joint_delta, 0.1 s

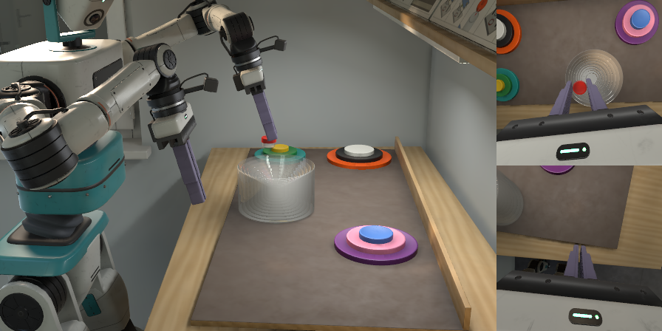R joints 91 63 -69 133 -88 100 -111, 375 -240 171, 25 0 -97, 1 -100 0, 5. L joints 116 34 -100 106 -85 84 -103, 488 132 191, 29 3 -96, 10 -99 0, 35. Torso joints 383. Base. Camera 597 -1339 603, -11 94 -32, 99 11 -2

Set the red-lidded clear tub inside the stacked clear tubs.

R500500500500500500500502 L483480511479493479420492 B500500500
